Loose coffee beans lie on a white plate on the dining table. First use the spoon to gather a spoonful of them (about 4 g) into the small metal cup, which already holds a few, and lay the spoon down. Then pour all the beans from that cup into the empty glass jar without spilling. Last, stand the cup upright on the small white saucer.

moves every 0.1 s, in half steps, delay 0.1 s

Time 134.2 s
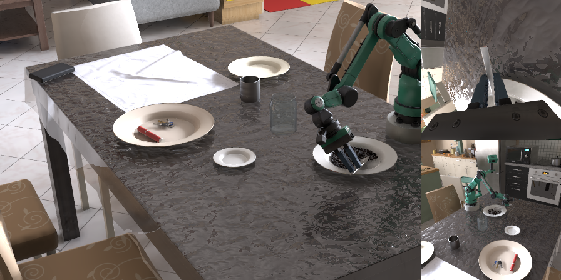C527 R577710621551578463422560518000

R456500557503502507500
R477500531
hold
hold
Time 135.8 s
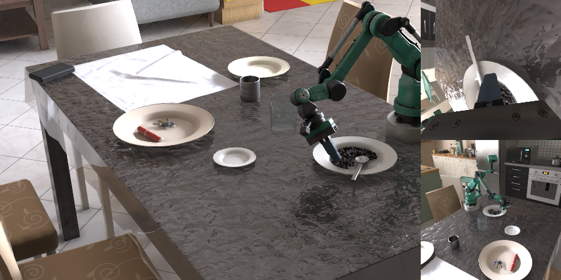C527 R570710630548580464420557520000

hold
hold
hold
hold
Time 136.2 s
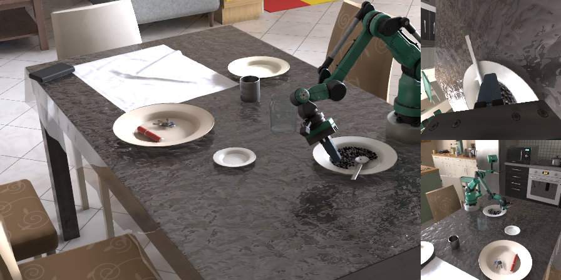C527 R570710630548580464420557520000

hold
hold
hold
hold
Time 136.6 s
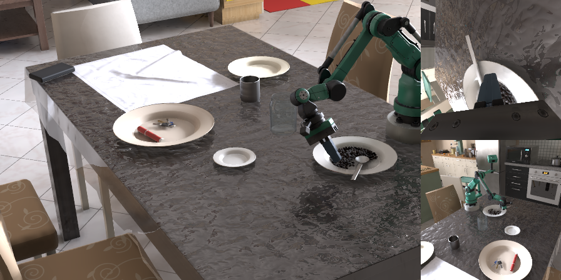C527 R570710630548580464420557520000

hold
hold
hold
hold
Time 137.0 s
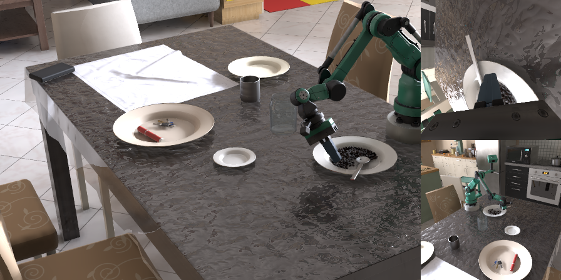C527 R570710630548580464420557520000

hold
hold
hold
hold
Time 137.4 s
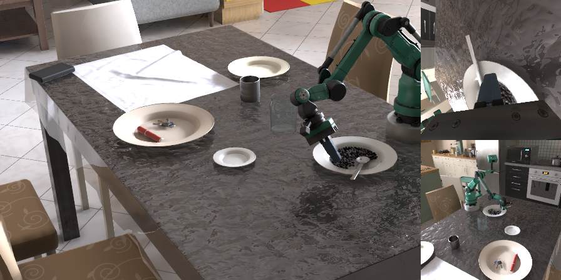C527 R570710630548580464420557520000

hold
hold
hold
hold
